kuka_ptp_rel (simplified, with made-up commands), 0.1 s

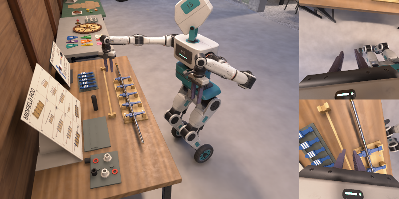R joints 91 29 -68 42 -107 107 143, 614 -345 105, -1 -1 -100, -73 68 0, 30. L joints 132 81 -102 111 -72 115 33, 340 411 187, 0 0 -100, 0 -100 0, 44. Torso joints 288. Base. Camera 1103 1260 994, -38 -72 -59, -88 48 -2

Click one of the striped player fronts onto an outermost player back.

R: PTP_REL {A1 0.01, A2 -0.11, A3 -0.03, A4 -0.24, A5 -0.03, A6 -0.05, A7 -0.12}
L: PTP_REL {A1 -0.04, A2 -0.07, A3 -0.03, A4 -0.06, A5 -0.01, A6 -0.04, A7 -0.01}
SET_base({forward 25.5, left 0.0, turn_left 0.03})
